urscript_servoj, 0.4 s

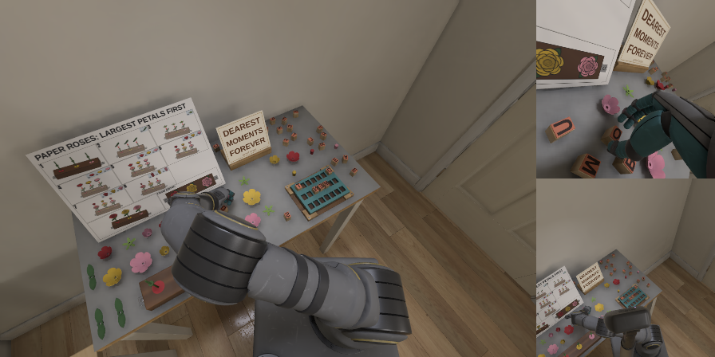R joints -87 49 -31 103 -22 39 115, 354 307 37, 0 0 -100, 85 -53 0, 29, tips 12 19 105, 20 60 106, 5 60 105. Torso joints 580. Base. Head 1 57. Camera 9 161 738, 54 1 -84, 1 -100 0
servoj([-1.5125, 0.8553, -0.5400, 1.7989, -0.3895, 0.6834, 2.0000])
rq_move(163)
set_thumb([0.012, 0.019, 0.105])
set_index([0.020, 0.060, 0.106])
set_middle([0.005, 0.060, 0.105])
set_torso([0.580])
set_base([0.000, 0.000, 0.0000])
set_head([0.0143, 0.9990])

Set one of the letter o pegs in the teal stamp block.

servoj([-1.5089, 0.8867, -0.5341, 1.7907, -0.3855, 0.6645, 2.0135])
rq_move(247)
set_thumb([0.012, 0.026, 0.105])
set_index([0.020, 0.050, 0.106])
set_middle([0.005, 0.052, 0.106])
set_base([0.000, 0.000, -0.0001])
